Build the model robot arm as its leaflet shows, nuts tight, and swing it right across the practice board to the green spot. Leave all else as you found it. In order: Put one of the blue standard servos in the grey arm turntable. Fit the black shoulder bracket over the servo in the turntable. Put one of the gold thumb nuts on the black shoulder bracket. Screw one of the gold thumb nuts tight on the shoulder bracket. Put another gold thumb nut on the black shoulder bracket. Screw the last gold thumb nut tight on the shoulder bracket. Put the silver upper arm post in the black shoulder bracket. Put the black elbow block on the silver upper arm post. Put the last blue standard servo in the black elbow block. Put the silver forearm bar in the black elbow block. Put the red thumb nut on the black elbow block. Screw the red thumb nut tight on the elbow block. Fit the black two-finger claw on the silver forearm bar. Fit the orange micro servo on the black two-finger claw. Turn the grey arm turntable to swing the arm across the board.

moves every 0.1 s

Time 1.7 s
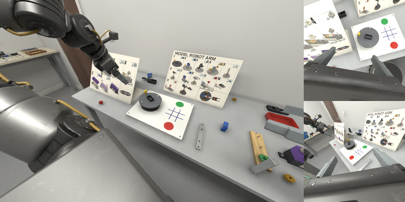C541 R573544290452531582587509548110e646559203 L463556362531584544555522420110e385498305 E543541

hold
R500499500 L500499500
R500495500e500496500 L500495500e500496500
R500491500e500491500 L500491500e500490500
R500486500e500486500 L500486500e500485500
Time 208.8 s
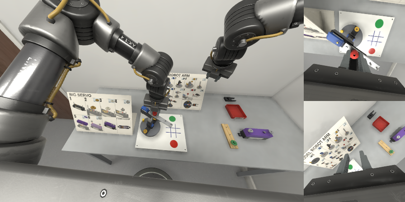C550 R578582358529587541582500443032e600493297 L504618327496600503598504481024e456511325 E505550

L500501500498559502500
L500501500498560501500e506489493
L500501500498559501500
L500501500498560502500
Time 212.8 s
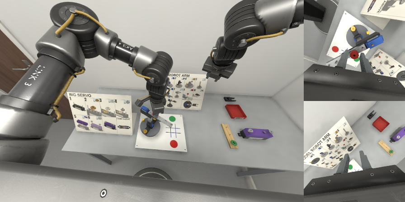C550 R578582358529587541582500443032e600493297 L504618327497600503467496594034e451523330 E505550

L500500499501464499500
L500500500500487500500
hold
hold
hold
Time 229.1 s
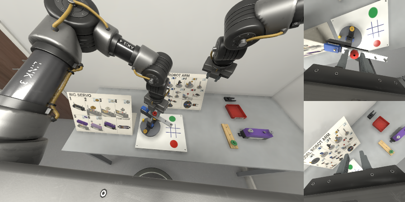C550 R578582358529587541582500443032e600493297 L504619327497600502589504454034e453517328 E505550

L500500500502440499500
L500500499502441499500
L500500499502440499500
L500500500502441499500e498508503
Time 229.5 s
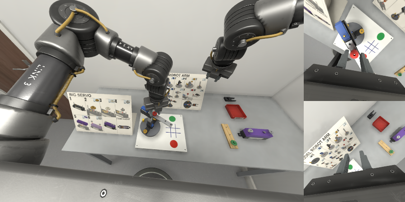C550 R578582358529587541582500443032e600493298 L504619327496600502592503538034e452522330 E505550

L500500500503440499500
L500500500503440499500
L500500500502441498500e498503501
L499500500502441498500e499496499
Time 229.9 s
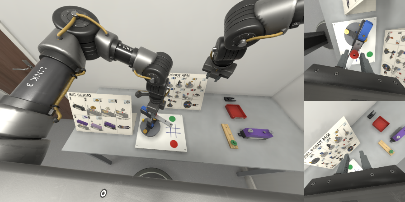C550 R578582358529587541582500443032e600493297 L504619327497600503530498595034e451524331 E505550

L499500500502440499500
L500500499502440499500e501501500
L500500500502444498466e502496498
L500499500501464499500
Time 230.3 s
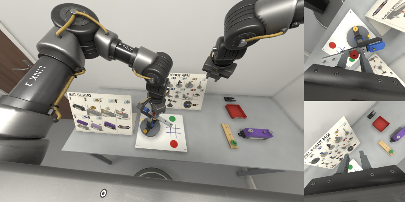C550 R578582358529587541582500443032e600493297 L504619327497600503451496587033e451523330 E505550

hold
L500500499500498500500
hold
hold
hold
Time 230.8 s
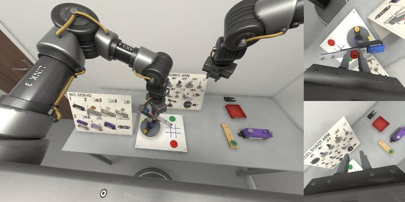C550 R578582358529587541582500443032e600493297 L504619327497600503447496585024e451523330 E505550

L500500500499522501500
L500500500498544501500e503492497
L500500500498553501500
L500500500498554501500
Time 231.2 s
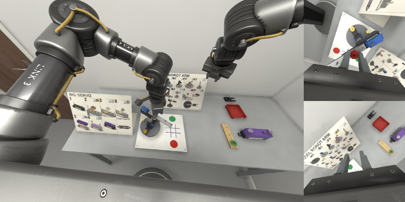C550 R578582358529587541582500443032e600493298 L504619327497600502485497599024e452521330 E505550

L500500500498554502500e504491496
L500500500499554502500
L500500500499554501500
L499500500498554501500e504490495
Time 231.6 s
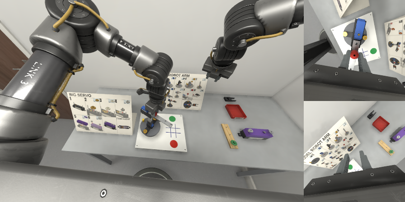C550 R578582358529587541582500443032e600493298 L504619327497600503567500574024e453517328 E505550

L499500500498553502500
L500500500499554502500
L500500500499554502500
L500500500498554502500e506490494
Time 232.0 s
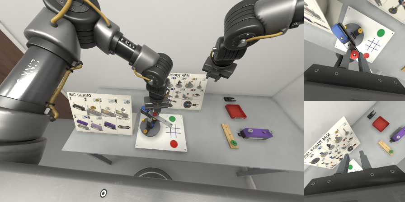C550 R578582358529587541582500443032e600493298 L504619327496600503600504504024e456514326 E505550

L500500500498554501500
L499500500498554501500
L499500500498554501500e506491494
L500500500498554502500
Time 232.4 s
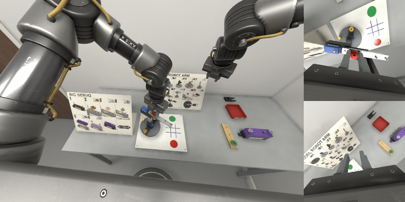C550 R578582358529587541582500443032e600493297 L504619327497600503580504440024e458509324 E505550

L500500500499553502500
L500500500499554501500
L500500500498554501500e500499499
L500500500498552501500
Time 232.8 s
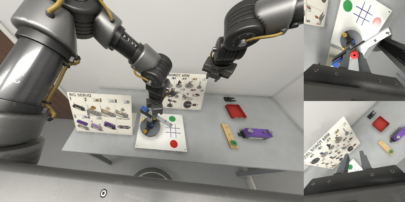C550 R578582358529587541582500443032e600493298 L504619327497600503503503400024e459507322 E505550

L500500500499540501500
L500500500499529501500
L500500500499523501500
L500500500499521500500e497504503
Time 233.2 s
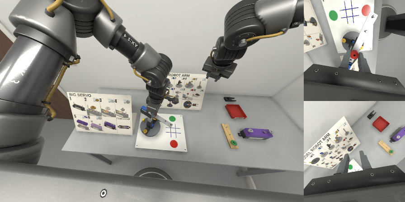C550 R578582358529587541582500443032e600493297 L504619327496600503456501410024e460506321 E505550

L500500500499521500500e495506505
L500500500499521500500
L500500500500521501500
L500500500500521501500
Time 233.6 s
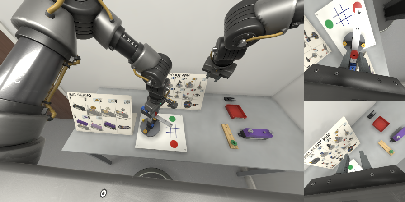C550 R578582358529587541582500443032e600493297 L504619327497600503433500426024e460507322 E505550

L500500500499521501500
L500500500499521500500
L500500500499521500500e499502501
L500500500500520500500e496506504
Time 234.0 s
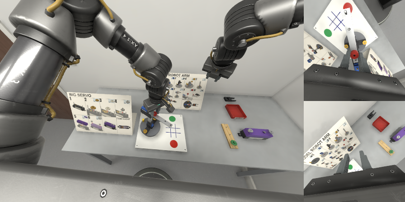C550 R578582358529587541582500443032e600493297 L504619327497600503412498453024e460506322 E505550

L500500500500516500500
L500500500500511500500
L500500500500508500500
L501500500500507500500
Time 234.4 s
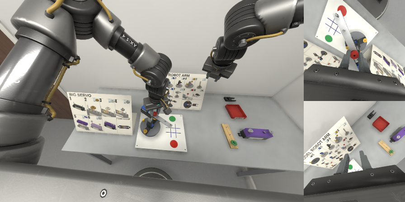C550 R578582358529587541582500443032e600493297 L504619327497600503405498469024e459507322 E505550

L501500500500507500500
L500500500500508500500
L500500500500508500500
L500500500500500500500
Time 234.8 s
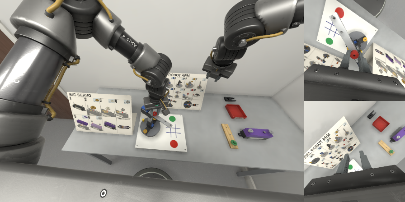C550 R578582358529587541582500443032e600493297 L504619327497600503402498479024e459507322 E505550

hold
hold
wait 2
L500500500500501500500
L500500500500504500500
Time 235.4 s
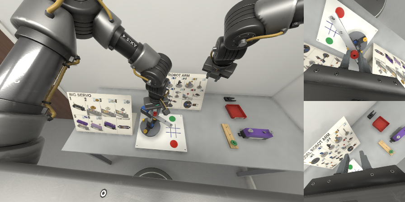C550 R578582358529587541582500443032e600493297 L504619327497600503403498477024e459507322 E505550

L500500500500507500500
L500500500500509500500
L500500500500510500500
L500500500500511500500
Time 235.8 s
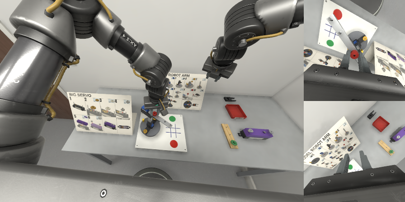C550 R578582358529587541582500443032e600493297 L504619327497600502401497488024e459507322 E505550

L501500500500510500500
L501500500500507500500
hold
hold
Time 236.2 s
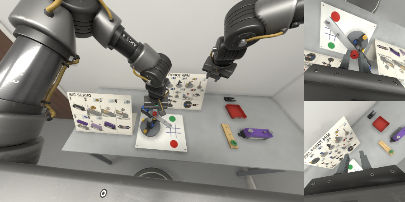C550 R578582358529587541582500443032e600493297 L504619327497600503400497497024e460506322 E505550

L501500499500501500510
hold
hold
hold
hold
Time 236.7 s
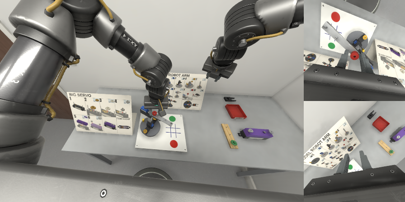C550 R578582358529587541582500443032e600493297 L504619326497600503400497498034e460506321 E505550

hold
L497493504499494500500
L495486508497487499500
L494487511496479498500
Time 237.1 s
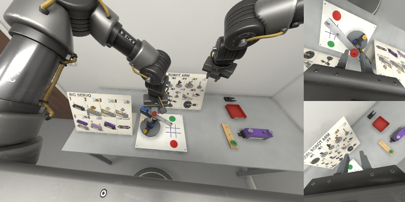C550 R578582358529587541582500443032e600493297 L503616328498600501401498489034e457505322 E505550

L493493512494474498500
L493497512494472497500
L494498511494471496500
L495497511494471495500
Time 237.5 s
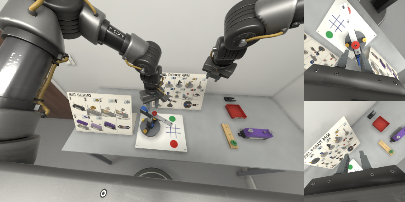C550 R578582358529587541582500443032e600493297 L500614333504600492413499451034e447508325 E505550

L495497510494472495500e473508507
L495497510495472494500
L496498510496472494500
L497498510496472493500
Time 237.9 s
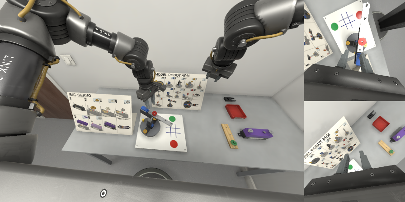C550 R578582358529587541582500443032e600493298 L499613337514598489436501423034e435513328 E505550

L498497510496472493500
L497498510497472493500
L497498511498472492500
L497497511499472492500
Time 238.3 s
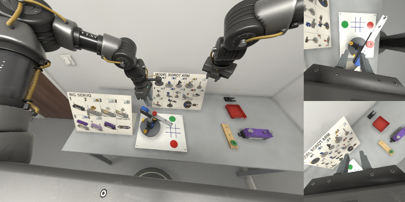C550 R578582358529587541582500443032e600493297 L497612342530595494478501403034e422518329 E505550

L496497512499472492500
L496498513500473493500e479508498
L495498515500472493500e482505497
L495497516501471493500
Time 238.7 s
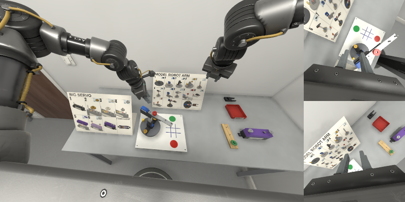C550 R578582358529587541582500443032e600493297 L496611347539592506514501401034e413522328 E505550

L493497517502472493500
L491498520502474494500
L490498521502478495500
L493498514502487498500
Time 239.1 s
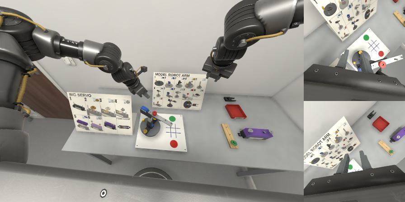C550 R578582358529587541582500443032e600493298 L492610355542587524551499414034e407524327 E505550

L498499505501495499500
hold
hold
hold
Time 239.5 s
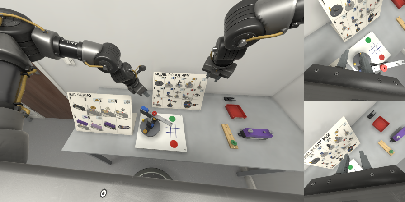C550 R578582358529587541582500443032e600493297 L491610357541586529558499418034e407524327 E505550

hold
B500500498
B500500490
B500500478
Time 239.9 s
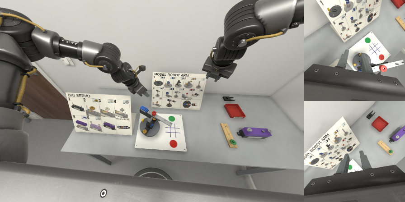C550 R578582358529587541582500443032e600493298 L491610357541586529558499418034e406524326 E505550

R502500499 B500500466
B500500456
R503500499 B500500447
L502500500 B500500439
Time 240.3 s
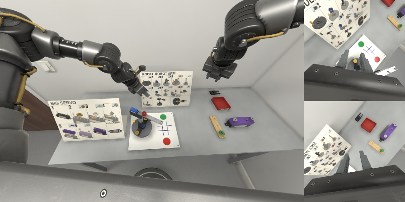C550 R578582358529587541582500443032e600493297 L491610357541586529558499418034e407524327 E505550

B500500431
R501500499 L501499499 B500500426
L501499499 B500500422
B500500419
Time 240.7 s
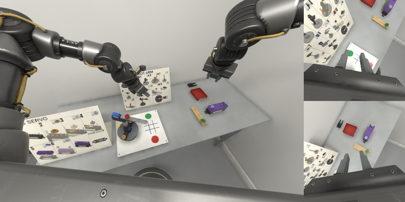C550 R578582358529587541582500443032e598493300 L492610357541586529558499418034e404524324 E505550

B500500419
B500500420
B500500423
B500500428
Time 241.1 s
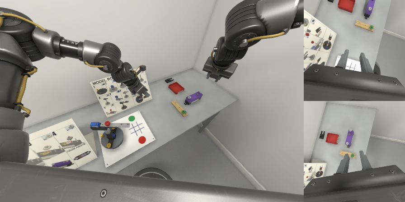C550 R578582358529587541582500443032e598493300 L492610357541587529558499418034e404524325 E505550

B500500433
B500500441
B500500450
B500500459
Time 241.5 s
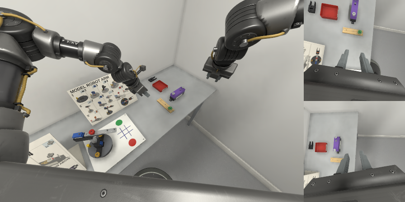C550 R578582358529587541582500443032e600493297 L492610357541587529558500418034e407524327 E505550

R498499500 L498500500 B500500469
B500500481
R497499501 L498500500 B500500491
L498500500 B504500492
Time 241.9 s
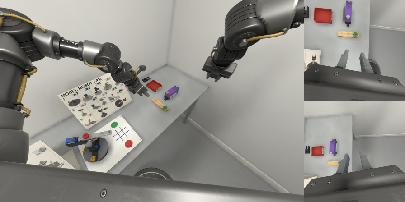C550 R578582358529587541582500443032e600493297 L491610357541587529558500418034e407524327 E505550

L498500500 B510500483
R501501501 B518499469
L503501502 B525499455
B530498446
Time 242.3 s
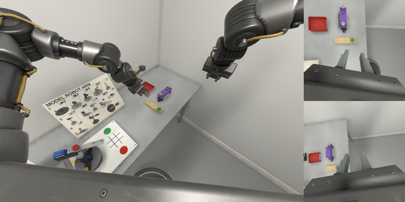C550 R578582358529586541582500443032e599493298 L491609357542586529558499418034e405524324 E505550

R504502501 L504501502 B535498437
B539498431
B542497426
B542497423
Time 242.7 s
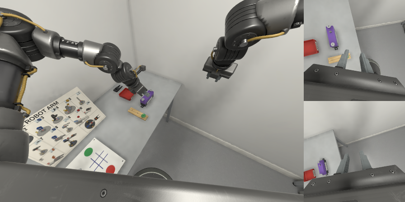C550 R578582358529586541582500443032e599493298 L492609357541586529558499418034e404524322 E505550

L502500500 B542497424
B541497428
B538497432
B533498441
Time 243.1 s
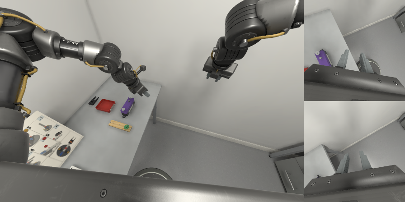C550 R578582358529587541582500443032e600493296 L492610357541587528558499418034e407524327 E505550

B527498452
B521499463
R498498498 L497499498 B514499475
L497499498 B507499487
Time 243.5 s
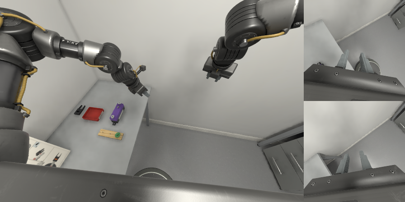C550 R578582358529587541582500443032e600493297 L491610357541587528558499418034e406524326 E505550

R497499499 L497499498
hold
hold
hold
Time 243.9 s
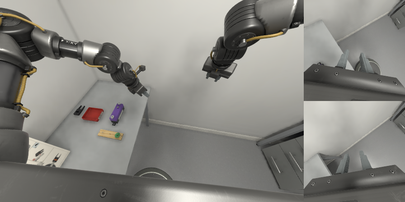C550 R578582358529586541582500443032e601493298 L491609357541586529558500418034e407524328 E505550

hold
hold
hold
hold
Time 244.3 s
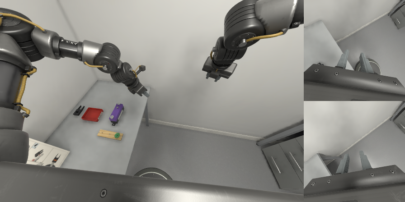C550 R578582358529587541582500443032e600493297 L491610357541586529558499418034e407524327 E505550

L482506501500497500500 B500500500
L465513503500493500503
L453518504500491500500
L449519504500490500505
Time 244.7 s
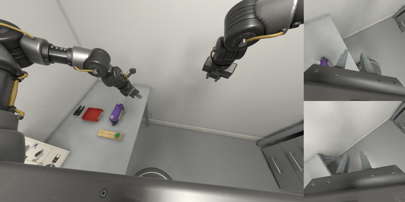C550 R578582358529587541582500443032e600493297 L479614358539586532564500423037e397528324 E505550

L447520504500488500500e461513483
L447519504501487500504e463513481
L448518504501487500500e465515480
L447519504500487500504e465516478
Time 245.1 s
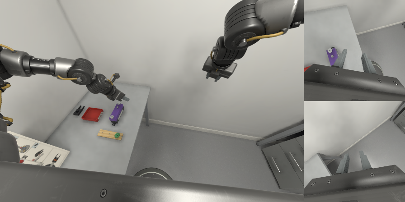C550 R578582358529587541582500443032e600493297 L457622360533586539577500436045e381534316 E505550

L447519504500487500500e468514477
L447520503500486500504e468519475
L446519502500486501500
L447519502500486501503
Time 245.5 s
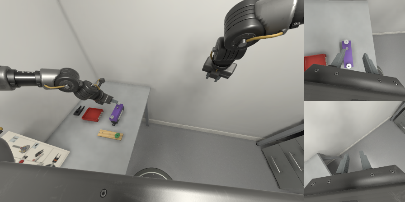C550 R578582358529587541582500443032e600493297 L431632361523586545589500455056e368542306 E505550

L447519502500486500500e473522471
L448519502500486500503
L446519502501486501500
L446519502501486501504
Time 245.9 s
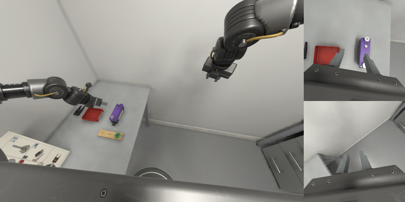C550 R578582358529587541582500443032e600493297 L409640362513586549597500474063e358550294 E505550

L446519501500486500500
L447519501500487500500
L447520500500487500500e490506483
L447520501500487500500e493505487
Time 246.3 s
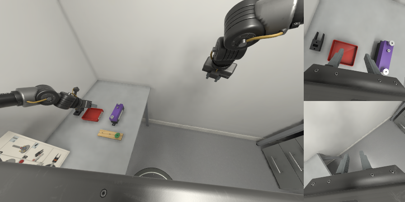C550 R578582358529587541582500443032e600493298 L386648362503586550600500493063e352553285 E505550

L447520501500487500500
L448520501500487501503
L448520501500487500500
L448521501500488500500
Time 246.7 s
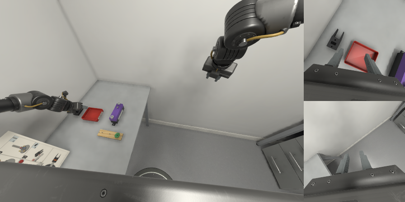C550 R578582358529587541582500443032e600493297 L367656362495586550600500510064e351556282 E505550

L448522501500489500500
L451522502500489501500
L459521502500491501500
L471519503500494500500
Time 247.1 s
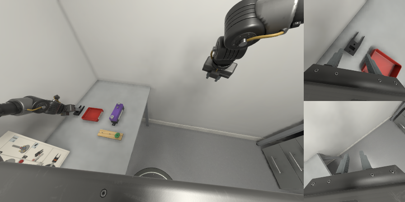C550 R578582358529587541582500443032e600493297 L345666363487587548597500526066e352561283 E505550

L484515503500496500500
L495510503
L500506501
L501503500
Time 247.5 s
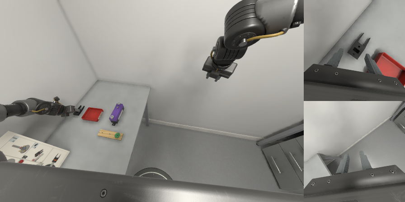C550 R578582358529587541582500443032e600493297 L342670364486587548596500528066e354565286 E505550

hold
L500500500
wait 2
L502502503
L503504505501501500500
